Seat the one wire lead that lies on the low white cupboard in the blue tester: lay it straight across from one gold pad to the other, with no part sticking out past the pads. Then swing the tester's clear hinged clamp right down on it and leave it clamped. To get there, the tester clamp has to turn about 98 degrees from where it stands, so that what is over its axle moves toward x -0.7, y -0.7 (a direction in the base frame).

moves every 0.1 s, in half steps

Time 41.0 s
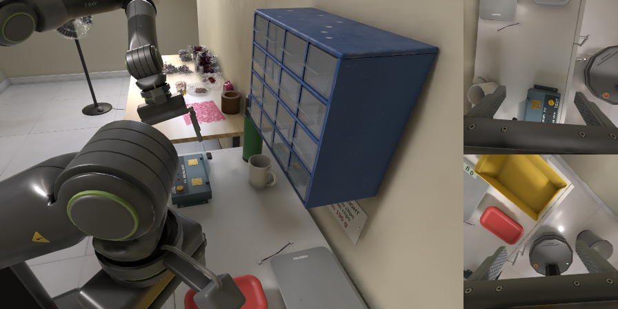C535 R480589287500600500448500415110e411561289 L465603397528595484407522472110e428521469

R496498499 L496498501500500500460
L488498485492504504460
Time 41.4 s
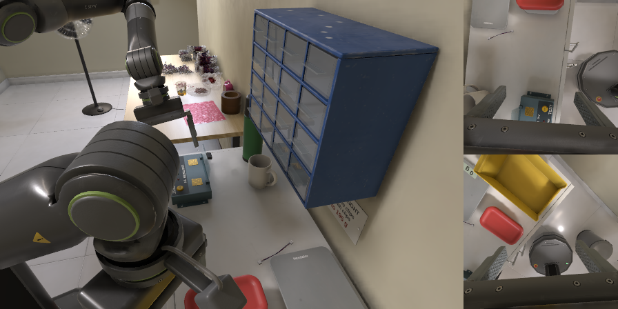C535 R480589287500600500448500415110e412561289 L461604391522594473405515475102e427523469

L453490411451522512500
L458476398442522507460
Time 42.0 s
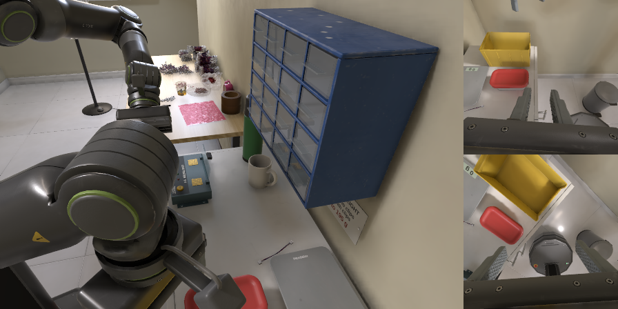C535 R480589287500600500448500414110e412561289 L455591361515554417401504485030e416545471

L539426444440486479500
L556428463444476478500
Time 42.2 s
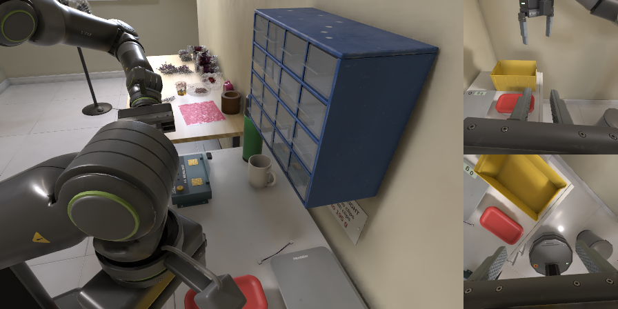C535 R480589287500600500448500415110e412561289 L461583356525533409403508476030e412553469

L570432482449468476500
L584444502456460476500
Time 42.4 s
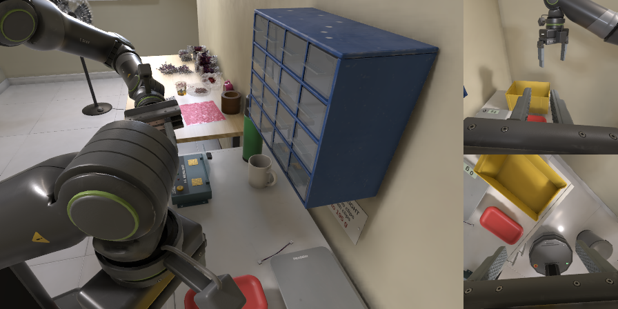C535 R480589287500600500448500415110e412561289 L470576355539513409408511462030e409562466

L594458516461454480500
L586476526469456485500
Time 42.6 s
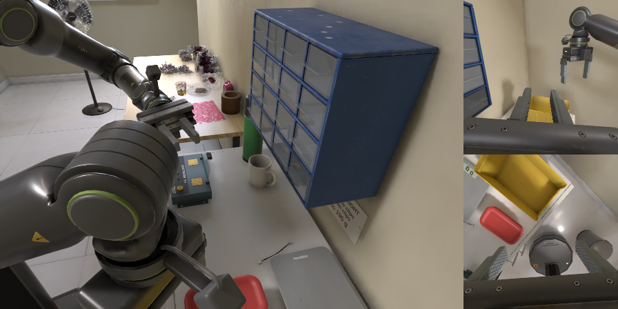C535 R480589287500600500448500415110e412561289 L481572357555497417417510445030e406571462

L570494529481460493500
Re503496499 L561504532488464498500e492546463
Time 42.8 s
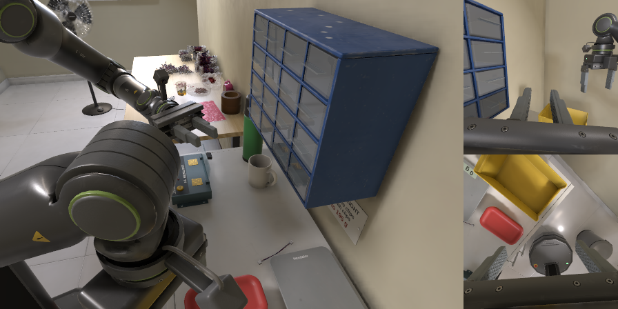C535 R480589287500600500448500414110e411560289 L488572361566491425426508433030e403577457

L559510532490464499500
L584532551492450506500
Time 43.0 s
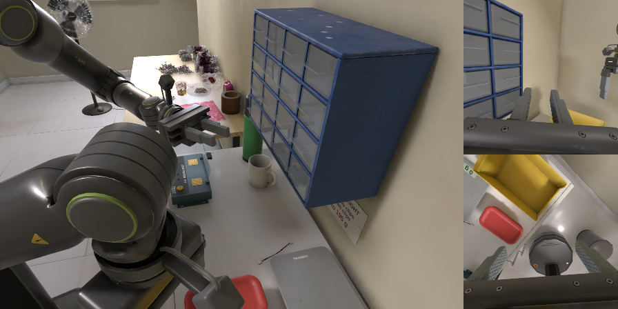C535 R480589287500600500448500414110e411561289 L496574365577488437437505422030e403583453

L592556558494444511500
L580584556498444518500
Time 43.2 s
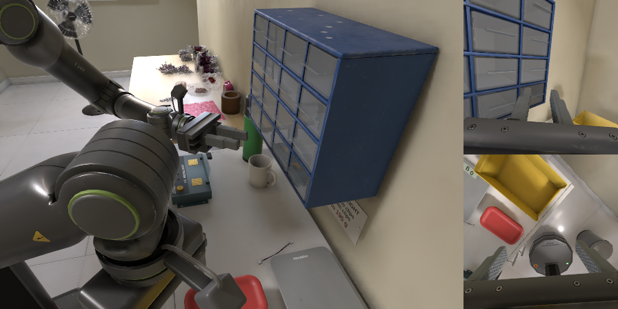C535 R480589287500600500448500414110e412561289 L507582371589491455455500411030e403589446

L566602547503448529500
L548616532506456536500
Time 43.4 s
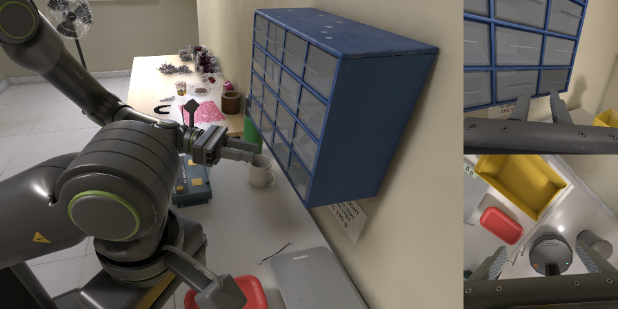C535 R480589287500600500448500415110e412561289 L514594376596503473473497404030e403596437

L533626516509464541500
L515630499510474544500
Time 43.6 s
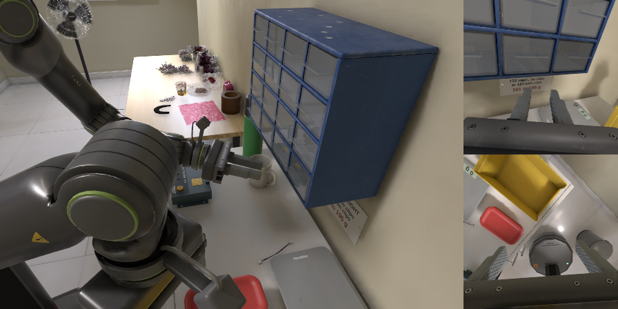C535 R480589287500600500448500415110e412561289 L517609377597520486486496401030e403601429

L502630484509482546500
L487626466510488550500
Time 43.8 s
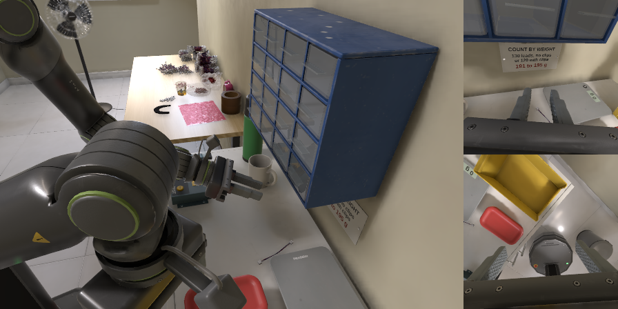C535 R480589287500600500448500415110e412561289 L517624375593537493493498400030e404604420

L474620453510496550500
L463610442507502547500
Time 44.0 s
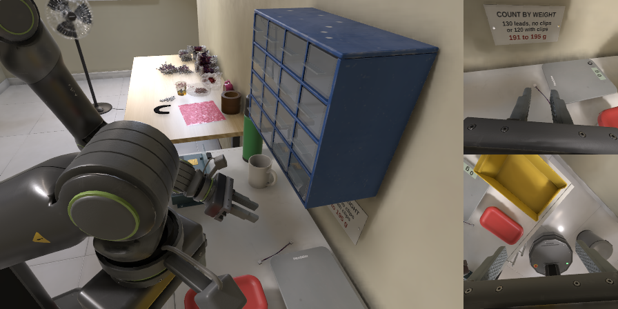C535 R480589287500600500448500415110e412561289 L514637369584554495494500400030e405607412

L456596438505506544500
L461570444502508535500
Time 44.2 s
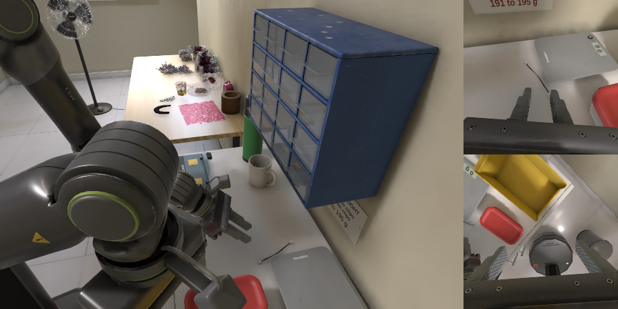C535 R480589287500600500448500415110e412561289 L510647362574567494491501400030e406608404

L470546460501508526500
L484522479
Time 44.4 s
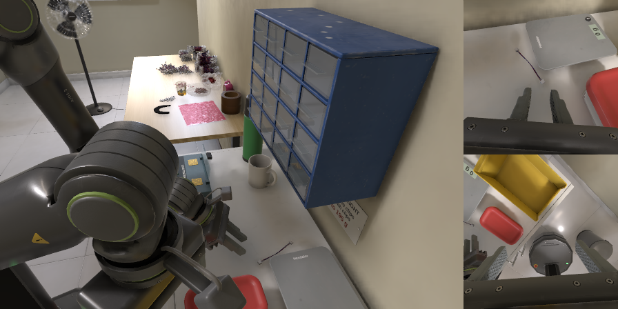C535 R480589287500600500448500415110e412561289 L507652358568573493489500401030e406609400

hold
L497498501
